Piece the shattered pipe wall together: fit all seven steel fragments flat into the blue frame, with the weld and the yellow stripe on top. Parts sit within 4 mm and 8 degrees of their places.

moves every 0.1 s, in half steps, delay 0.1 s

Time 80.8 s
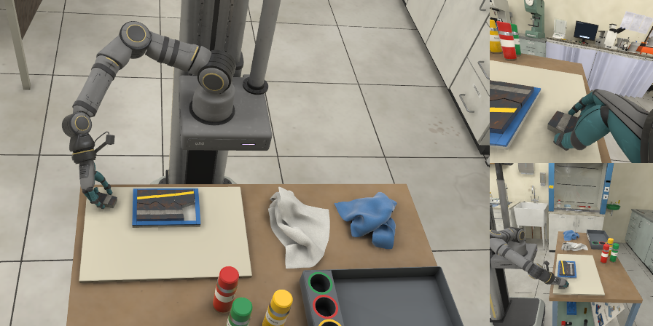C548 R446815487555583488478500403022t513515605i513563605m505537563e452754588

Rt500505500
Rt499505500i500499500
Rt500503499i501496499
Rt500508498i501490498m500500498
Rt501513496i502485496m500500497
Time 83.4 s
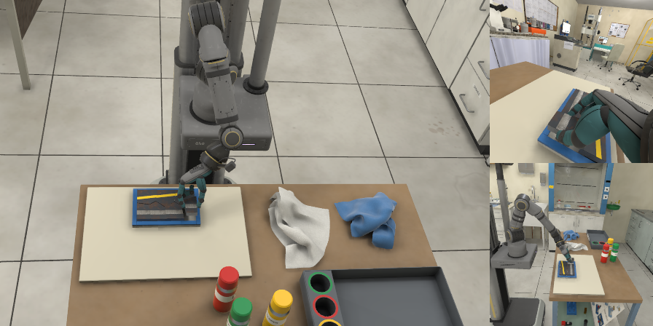C548 R505806482507583444401500488017t513519604i513559605m505538553e504712563

hold
Rt503514497i501486497
R497498499
hold
R497500499
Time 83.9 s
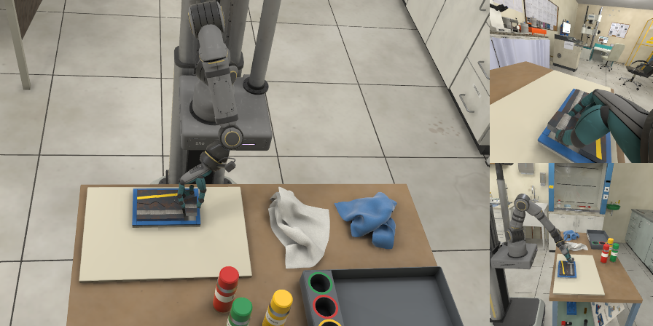C548 R504806482507583444401501488017t514519605i512559605m505538553e504712563

hold
hold
hold
R497502499503494501500
R496508497504490500500t500514496
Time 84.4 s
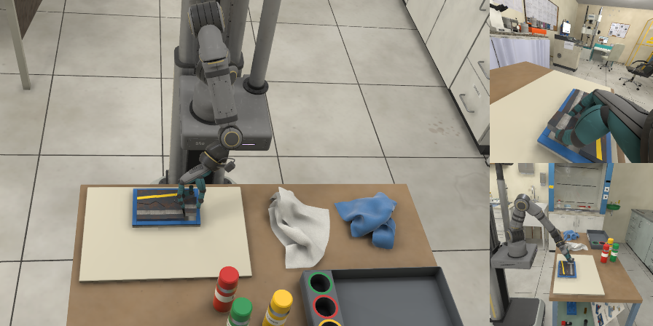C548 R504806482507583444401500488017t515519605i512559605m505538553e503712562

R496514497504492500500
R497518499
R499516503
R498510505501500502500
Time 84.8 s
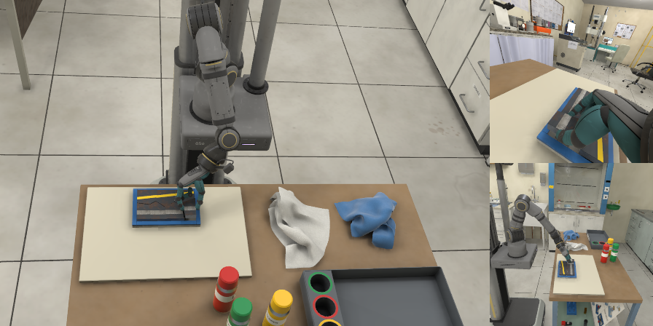C548 R504808482510584447401501483016t514519604i512559605m505538553e502713561

R502506504499500516500
R504508503497500530500
R509510500495500536500
R509510500496500533500
